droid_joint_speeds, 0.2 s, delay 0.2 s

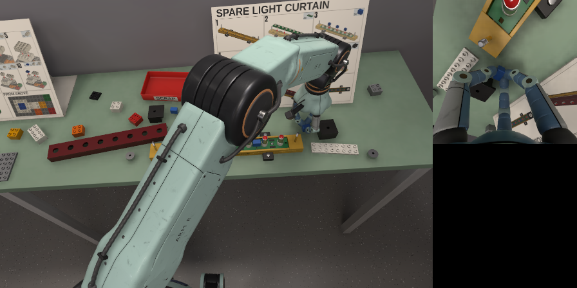R joints 41 48 66 6 60 -53, 455 -421 31, -1 0 -100, 99 15 -1, 9, tips 0 -24 146, 6 2 148, -6 2 148. Torso joints 253. Base. Camera -29 -196 722, 53 5 -85, -3 -100 -7

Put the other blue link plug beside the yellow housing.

[0.00, 0.00, 0.00, 0.00, 0.00, 0.00, 1.00, 0.000, 0.000, 0.000, 0.000, 0.000, 0.000, 0.000, 0.000, 0.000, 0.000, 0.000, 0.000, 0.00]
